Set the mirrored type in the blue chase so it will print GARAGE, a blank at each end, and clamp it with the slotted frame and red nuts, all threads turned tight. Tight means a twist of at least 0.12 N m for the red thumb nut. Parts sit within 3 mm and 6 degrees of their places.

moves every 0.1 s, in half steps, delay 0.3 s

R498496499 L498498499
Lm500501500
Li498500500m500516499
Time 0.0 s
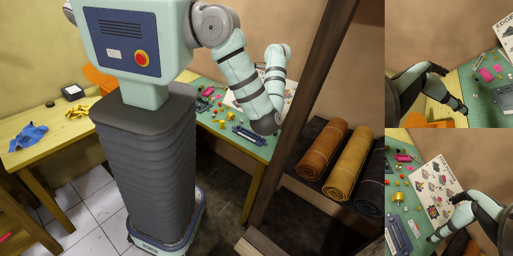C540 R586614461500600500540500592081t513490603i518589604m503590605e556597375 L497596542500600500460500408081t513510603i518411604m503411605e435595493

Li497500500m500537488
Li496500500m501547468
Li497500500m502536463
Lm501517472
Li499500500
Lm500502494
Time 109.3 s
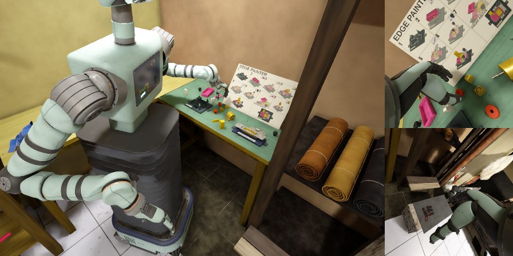C540 R472666330500600500595500468081t513490603i518589604m503590605e377621345 L547664520500600500419500442045t513489604i520432605m505432605e459622535

L500498500
hold
L500498498t500496500i500503500m500503500
L501508498t500491500i500508500m500508500
L501520498t500487500i500512500m500512500
L500530498t499488500i500512500m500512500
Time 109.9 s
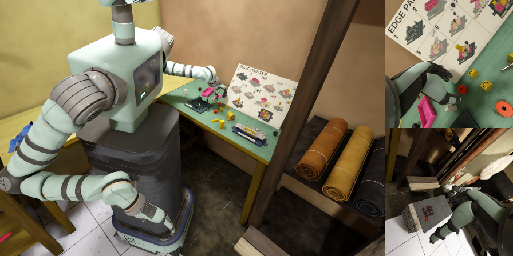C540 R472666330500600500595500468081t513490603i518589604m503590605e377621345 L546667524500600500418500443045t513489604i520432605m505432605e457620536

L500532498t500497500i500502500m500502500
L500528498t501485495i499508498m500507497
L500520500t500498500i500503500m500503500
L500510500t501492498i499506499m500505499
Lt502479491i498512496m499510496
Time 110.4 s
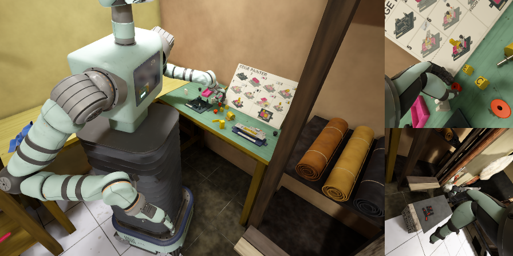C540 R472666330500600500595500468081t513490603i518589604m503590605e377621345 L546675523500600500418500443020t513476605i520444605m505444605e457622534

Lt505466482i497518493m499516492
Lt504469484i498517493m499515493
Li498517493m500516493
Lt504472486i497516494m500515494
L500504500t503474488i497515495m500514495
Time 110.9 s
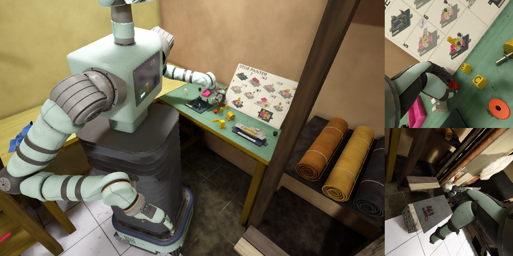C540 R472666330500600500595500468081t513490603i518589604m503590605e377621345 L546676523500600500418500443014t513472603i520446605m505446604e457623533

L500502500t503477490i497513496m499512495
L500488498t503480492i498512496m499511496
L499468494t502483494i498510497m499509497
L495446481t502486495i498509497m500508497e500492506
L495434462t501488496i498508498m500506498e506500500
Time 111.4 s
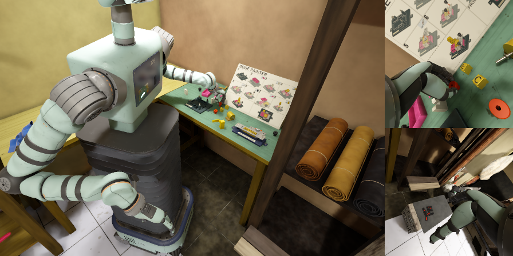C540 R472666330500600500595500468081t513490603i518589604m503590605e377621345 L546675523500600500418500443014t513472603i521446605m505446605e457623533

L507444436t501489497i498507498e527524483
L522462416t501488496e550546462
L534474407t501486495i499508497e565554446
L540482407t501484495i499510497m500508497
L543486409t501483494i499511497m500509497
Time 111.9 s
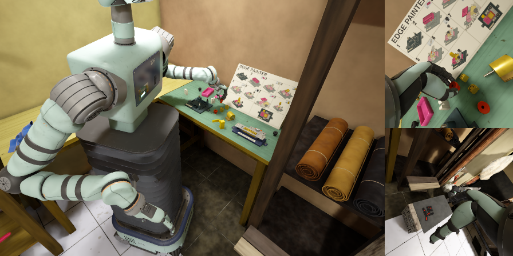C540 R472666330500600500595500468081t513490603i518589604m503590605e377621345 L547663512500600500418500443015t513474604i520446605m505447605e459624532

L545490410t501481493i498512496m500510496
L547492410i498511496m500509496
L550492411t501483494i498510497m500508497e570522426
L552494412t501484495i498509497e569512431
L552496412m500507497e565504430
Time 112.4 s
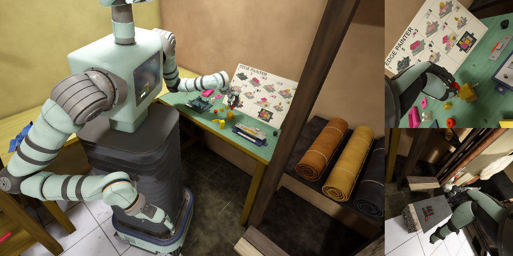C540 R472666330500600500595500468081t513490603i518589604m503590605e377621345 L560659484500600500418500443014t513474604i520447605m505447605e482640509

L553496414t501485495i498508497e563498430
L553496416t501486496i499508498m500506498e562492435
L553500416t501487496i499507498e561486439
L551502417e557478442
L547508426t501488497
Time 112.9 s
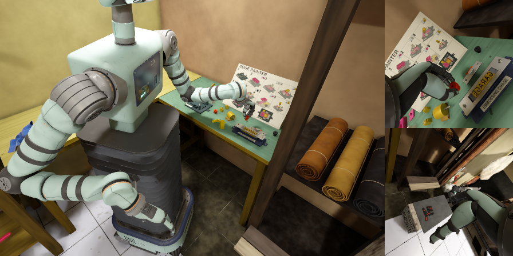C540 R472666330500600500595500468081t513490603i518589604m503590605e377621345 L575659460499600500418500443015t513474604i520447605m505447605e501641489

L540514438t501489497m500505498
L527520458i499506498
L514520480t500490497
L504512493m500504498
Lt500491497i499505498
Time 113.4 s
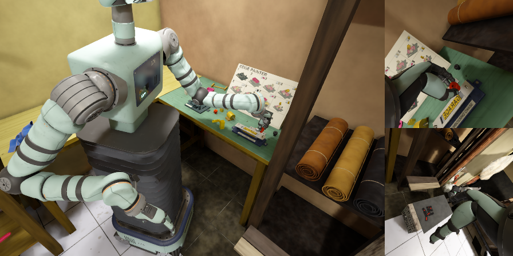C540 R472666330500600500595500468081t513490603i518589604m503590605e377621345 L587662441499600500418500443015t513474604i520447605m505447605e513636477

Lt501490497
Lt501488496i499506498m500505498
L499500504t502483495i498508498m500507498
L500502506504500499500t502482494i498509498m500508497
L500504508508500500500t502482494i498510497
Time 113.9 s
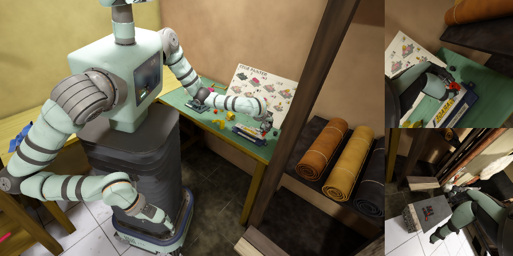C540 R472666330500600500595500468081t513490603i518589604m503590605e377621345 L588664439500600500418500443015t513474604i520447605m505447605e514635475

L501504506t501484495
L499506502t501486495i499509497m500507497
L499510502t501487496i499508497
L499512504t501488497i499507498m500506498
L499514504
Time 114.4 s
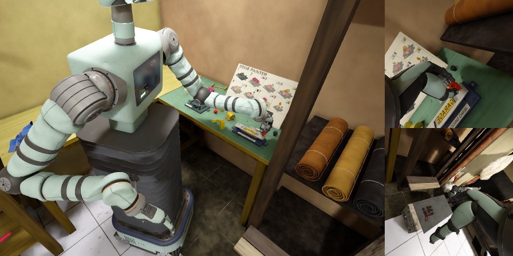C540 R472666330500600500595500468081t513490603i518589604m503590605e377621345 L589665440500600503418502443014t513474604i520447605m505447605e515634475

L499516502500506500500t501486496i498508498m499507498
L500514502499540502500e506496556
L500512502499576504500m500507497e515484599
L499512502499598504500e519468617
L497512503500606506500e521452614
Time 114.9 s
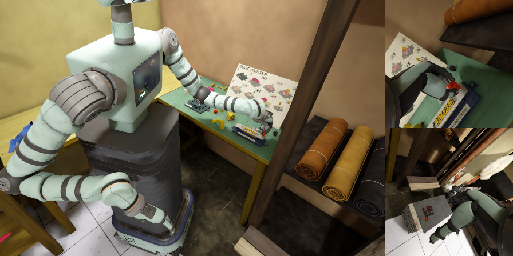C540 R472666330500600500595500468081t513490603i518589604m503590605e377621345 L589666440501600503414502448014t513474604i520447605m505447605e515634476

L497512503500610506500
L499502502497610505500
L497502505498610507500t500487496i499507498m500505499
L500502506499608504500t500487496m500504499
L500502506499608504500t500488496e533466492
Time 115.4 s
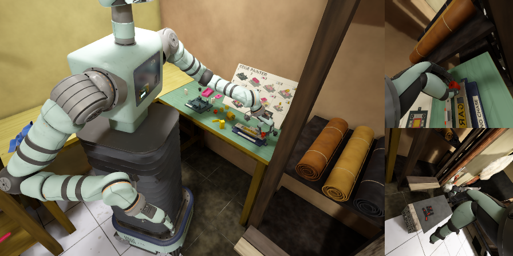C540 R472666330500600500595500468081t513490603i518589604m503590605e377621345 L589667440500600504408498540015t514474604i520447605m506448604e520624504

L500502506499608504500t499489497m500504499
L500502506497608505500
L499502504500608506500t499489497
L499502504499604504500m499506498
L499500504499592502500
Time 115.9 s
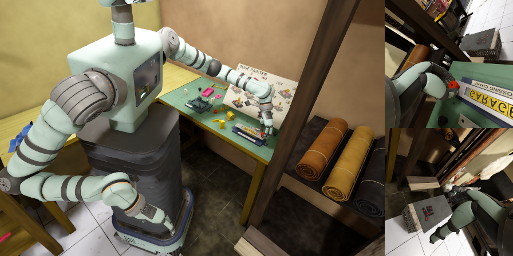C540 R472666330500600500595500468081t513490603i518589604m503590605e377621345 L589667440500600503497497600015t513473604i520446605m506446605e532611503

L499500504500556502500t501491497
hold
Lm500505499
Lt501490497
Lt501492498i499506499m500504499
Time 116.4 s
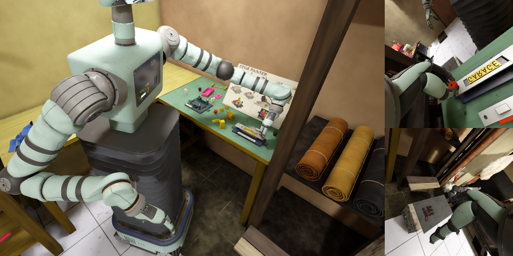C540 R472666330500600500595500468081t513490603i518589604m503590605e377621345 L589667440499600502558499582015t513474604i520446605m505447605e541605484

L499500504498500499500t500497499i500502499m500502499
L497498503496500499500t500501500i500499500m500499500
L497498503t500501500
L498496500498494499500t500502500i500498500m500498500
L498496500500464498500t500502500i500497500m500497500
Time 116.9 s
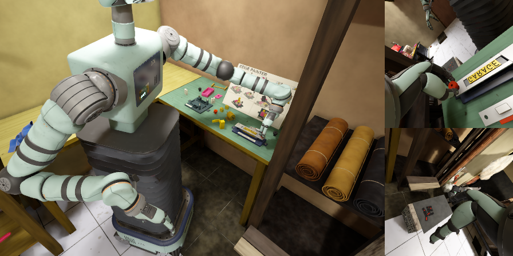C540 R472666330500600500595500468081t513490603i518589604m503590605e377621345 L589667440499600501558500582016t513475604i520446605m505446605e541606484

L498498500500430500500t500506500i500494500m500494500
L498498500500408500500t500506500i500494500m500494500
L499496502500396500500i500496500m500496501
L498496500500392498500
L496498499500392498500
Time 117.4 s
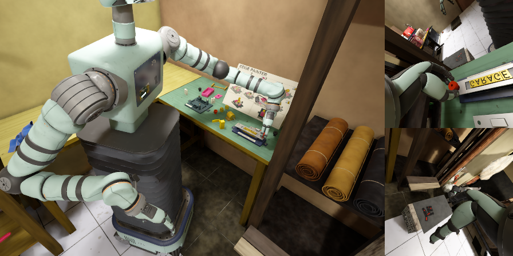C540 R472666330500600500595500468081t513490603i518589604m503590605e377621345 L589667440500600501524499597026t512479605i520441606m505441605e537609494

L495498497498392499500e467522531
L497498497498394499500i500501500
L500496498498392499500
L500494500499390496500
L500496500501390498500
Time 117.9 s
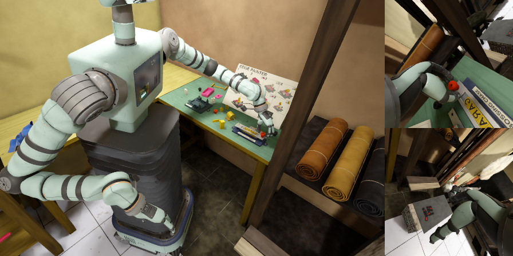C540 R472666330500600500595500468081t513490603i518589604m503590605e377621345 L588668440499600501430498571032t512482604i520438605m505438606e526613512

L500496500501392498500
L498496500502390500500
L498496500502390500500
L498498499502390500500
L496498499504394501500
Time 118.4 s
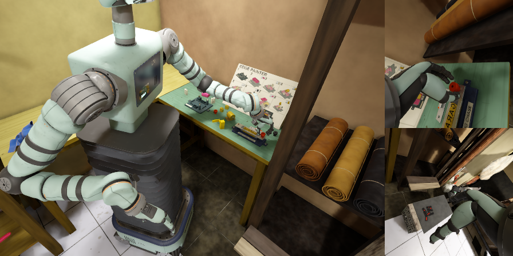C540 R472666330500600500595500468081t513490603i518589604m503590605e377621345 L589667440500600499403500476031t512482604i520439605m505438606e519629496

L496500499504402501500
L493500498502418501500e517456405
L493500496502452501500
hold
hold
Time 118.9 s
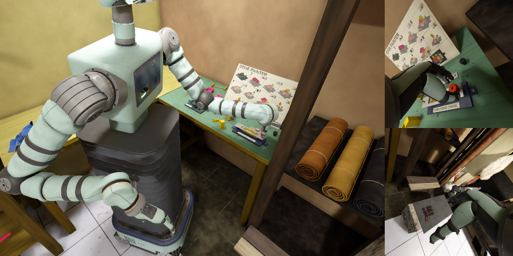C540 R472666330500600500595500468081t513490603i518589604m503590605e377621345 L589667440501600499467500406031t512482604i520439605m505439606e517631459

hold
L499500502t500497500i500503500m501504500
L499504502499500502500t500495500i500506500m501506500
hold
L499498502500506500500t500495500i500506500m500506500
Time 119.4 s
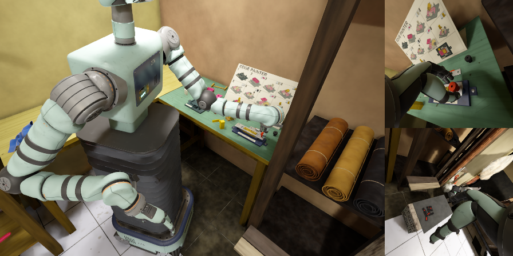C540 R472666330500600500595500468081t513490603i518589604m503590605e377621345 L589667440501600500480501402030t512482604i520440605m505439606e518627453

L499498502500536498500t500496500
L500498502500570500500t500498500i499501500m500501500
L499498502500592500500t501488496i499506498m499506497e493534609
L499498502498604500500t502477492i498511496m499511495
L497498503499608502500t502476490i498511495m499512494
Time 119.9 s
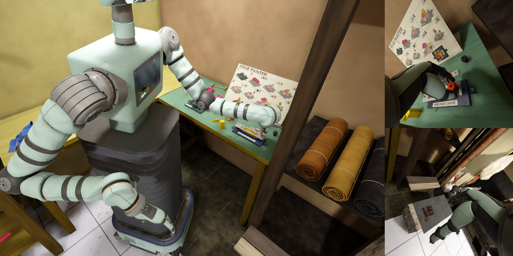C540 R472666330500600500595500468081t513490603i518589604m503590605e377621345 L589668440500600500455500411018t513477605i520447606m506446606e516631461

L497498505500610500500t501477491i498511496e518474638
L497498505498610500500t500479492i498510497m500511495
L497498505499608502500m500510496
L499498504499610502500t498481493i499509497
L499498502499610502500t497484494i499508497m500508497
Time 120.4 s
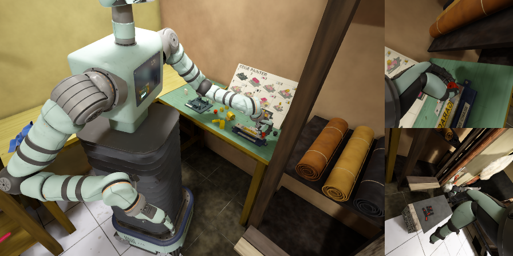C540 R472666330500600500595500468081t513490603i518589604m503590605e377621345 L588668439500600501400500492013t515474604i520449605m505448605e519629496

L499498504498608500500t497486495i499507497
L500498506498608500500t498488496i499506498m500507497
L501498506498608500500t499489497i499505499
L503498505498608500500t499488497m500508497
L503496503498608500500t499487496i499507498m500509497
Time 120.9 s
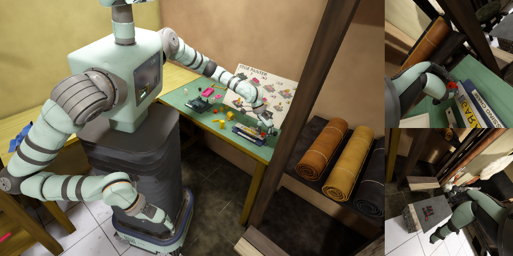C540 R472666330500600500595500468081t513490603i518589604m503590605e377621345 L588668439500600501443499582014t513474604i520449605m505447605e527612512

L502496501498608500500
L502498501498600500500t498489497m499508497
L500496500500584500500t498490497i498506498
L500496500502550500500t498491497
L500496500500518500500i499505498m500507497
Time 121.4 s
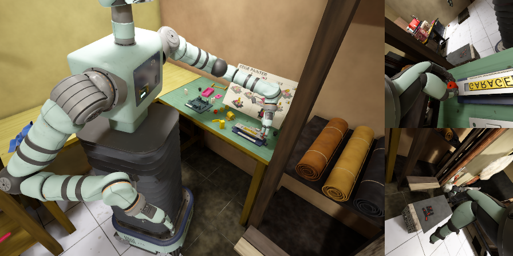C540 R472666330500600500595500468081t513490603i518589604m503590605e377621345 L588668440500600499538500592014t514474604i521448605m506446605e538607494

L500496500500504500500m500507498
Lt498488496i499506498m500508497
Lt499490497i499505499m500506498
L500496500t500497499i499502499m500502499
L500494500t500501500i500499500m500499500
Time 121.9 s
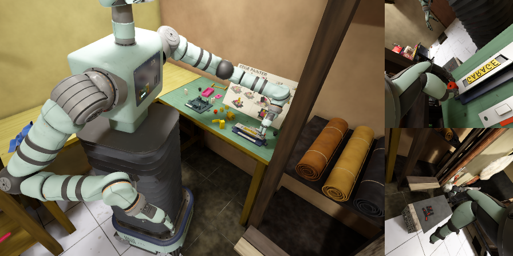C540 R472666330500600500595500468081t513490603i518589604m503590605e377621345 L588668440500600500558500581015t513475604i521449605m505447605e541605486

L500494500t500502500i500499500
L500494500500494500500t500502500i500498500m500498500
L500494500500472500500t500502500i500498500m500498500
L500494500500446500500t499505500i500493500m500494500
L498496500500420500500t499505500i499492500
L499498502500400500500i499494500
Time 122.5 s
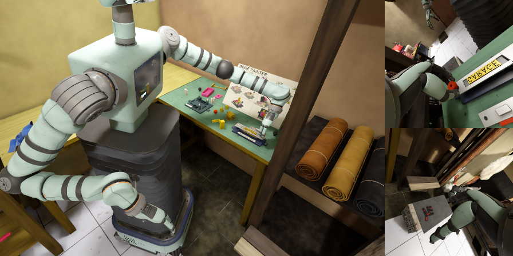C540 R472666330500600500595500468081t513490603i518589604m503590605e377621345 L588668440500600500554500584020t514477604i521446605m506444606e541605486

L499498502500392498500
L498496500500392498500
L496496499498394499500
L495498497498394499500
L497498497498394499500
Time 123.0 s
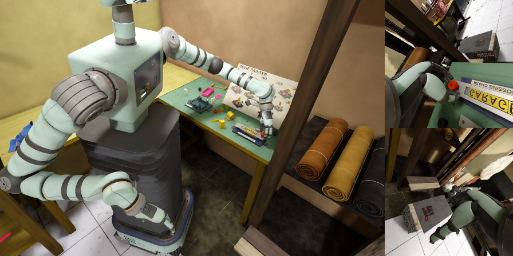C540 R472666330500600500595500468081t513490603i518589604m503590605e377621345 L589668440500600502462498592031t513482604i520438605m506439606e530608511

L500496500500392498500
L502496501500390498500
L502496500501390498500
L498498500502392500500
L498496500502394500500
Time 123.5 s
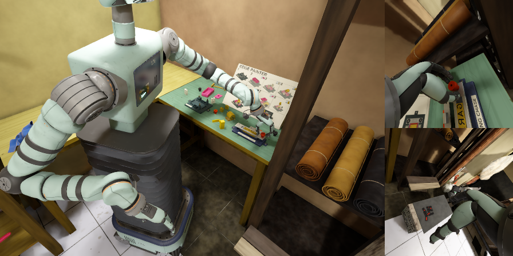C540 R472666330500600500595500468081t513490603i518589604m503590605e377621345 L589667440499600499401499516031t513482604i520438605m506439606e524620506

L496498501504410499500
L494500500504432501500
L494500500502462501500
L496498501502488501500
hold
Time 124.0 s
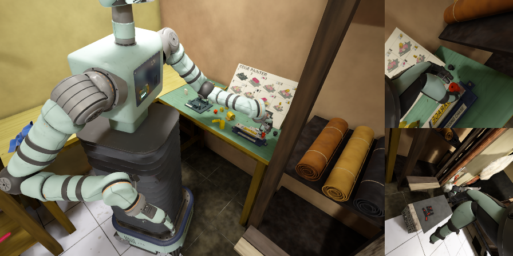C540 R472666330500600500595500468081t513490603i518589604m503590605e377621345 L589667440500600499425500434031t513482604i520438605m506439606e519631479

hold
L498502500t500498500i500502500m500504499
L498504500t500496500i500508500m500506499
Lt500496500i500505500
L498498500500504500500t500496500i500505500m500505500
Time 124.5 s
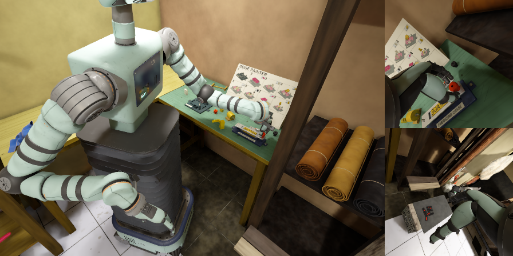C540 R472666330500600500595500468081t513490603i518589604m503590605e377621345 L588667440500600500429500430031t513482604i520438605m506439606e519632476

L498498500500526500500t500497500i500504500m500504500
L499498502500554500500t500497500
L500498502500582500500t500497500m500499500e518472603
L500498502498600500500t499500500i500501500m499500500
L499498502499606502500t501487496i499507498m500507498
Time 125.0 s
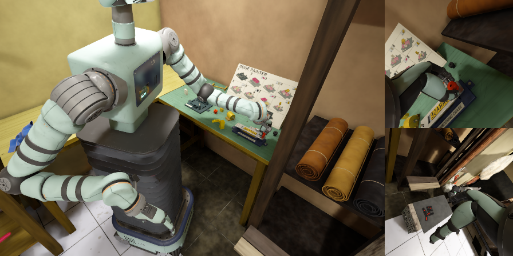C540 R472666330500600500595500468081t513490603i518589604m503590605e377621345 L588668440500600501419500441019t513477604i520446605m506446605e519632479

L499498502499606502500t502474489i498513495m499513494
L498496500499608502500t503469486i498517493m499515493
L496496501498608500500t503473488i498515494m499513494
L499496502496606501500t503474489m500513494
L501496504499604502500t502478491i497512496m501512495
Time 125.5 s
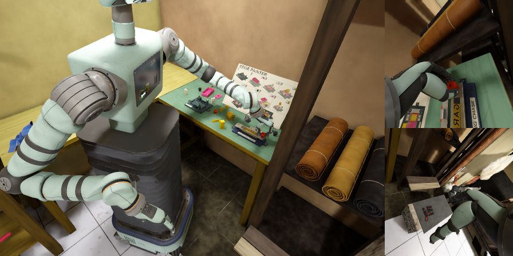C540 R472666330500600500595500468081t513490603i518589604m503590605e377621345 L588669440500600502409499542014t513474603i520448605m504448604e525616509

L503496503500602500500t502481493i497511497m501511496
L502494501498604500500t501484494i497510497m501509496
L500494500499608502500t500487496i498509497m500508497
L500496500498606500500t499489497i498508497m500507497
L500496500498592500500t499491498i499507498m500506498
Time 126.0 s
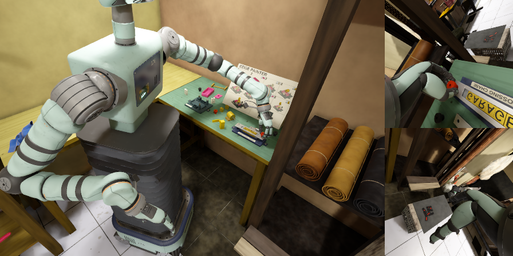C540 R472666330500600500595500468081t513490603i518589604m503590605e377621345 L588669440500600502476498597014t514473603i521447606m505447605e532606511

L498494500500572500500t500492498
L498494500500542500500i499508498
Lt500493498i499506498m500505498
Lt500495498i499505498m500504498
hold
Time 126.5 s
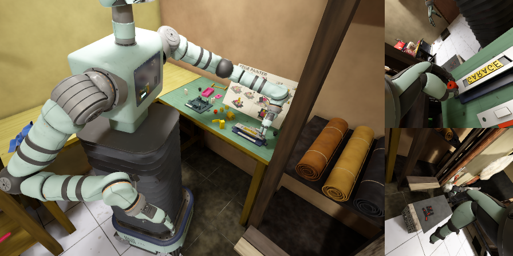C540 R472666330500600500595500468081t513490603i518589604m503590605e377621345 L588668440500600499557500582015t513475604i520447606m505447605e541604487

Lt500496499i499504499m500503499
Lt500498500i500501500m500501500
L498494500t500500501i500499500m500499500
L498492500t500501500i500499500m500499500
L498492500500498500500t500502500i500498500m500498500
L498494500500476500500i500498500m500498500
